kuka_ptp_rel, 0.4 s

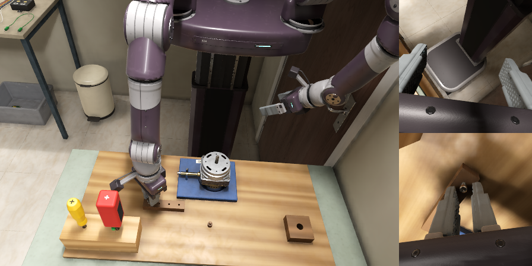R joints 5 63 48 53 2 15 -141, 448 -220 52, 1 1 -100, -72 -70 -1, 20. L joints 20 50 35 114 40 28 -18, 162 153 199, -50 -50 -71, -71 70 1, 94. Torso joints 972. Base. Camera 867 -122 800, -68 4 -73, -2 100 7

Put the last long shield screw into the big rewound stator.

R: PTP_REL {A1 -0.27, A2 -0.04, A3 0.10, A4 0.06, A5 -0.92, A6 -0.38, A7 1.14}
R: GRIP(0.0)
L: PTP_REL {A1 -0.01, A2 0.02, A3 -0.05, A4 -0.01, A5 -0.05, A6 0.04, A7 0.07}
